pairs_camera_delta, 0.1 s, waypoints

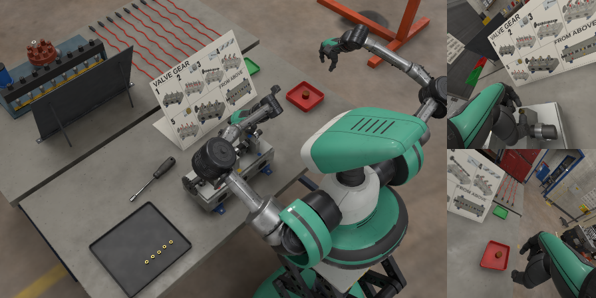R 384 -315 1682, 2 61 80, -43 -71 55, 23, tips 15 21 125, 15 73 125, 6 44 74, -10 40 66, -21 39 59. L 66 -60 1619, 3 60 80, 92 30 -25, 8, tips 18 -31 106, 18 -63 108, 6 -44 74, -10 -40 66, -22 -39 60. Base. Camera 1404, -2 -61 -80

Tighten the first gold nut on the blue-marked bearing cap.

R: position x=+0 y=+0 z=+0 rotation rx=+0.2 ry=+0.1 rz=+0.0 grip=-1 thumb thumb_x=+0 thumb_y=+0 thumb_z=+0 index index_x=+0 index_y=+0 index_z=+0 middle middle_x=+1 middle_y=+0 middle_z=-1 ring ring_x=+0 ring_y=+0 ring_z=+0 little little_x=+1 little_y=+0 little_z=+0 | L: position x=+2 y=+1 z=-1 rotation rx=-1.5 ry=-31.5 rz=-41.0 grip=-7 thumb thumb_x=+0 thumb_y=-3 thumb_z=+0 index index_x=+1 index_y=+8 index_z=+0 middle middle_x=+0 middle_y=+0 middle_z=+0 little little_x=+0 little_y=+0 little_z=+0 | base forward=+0 left=+0 turn_left=+0.0
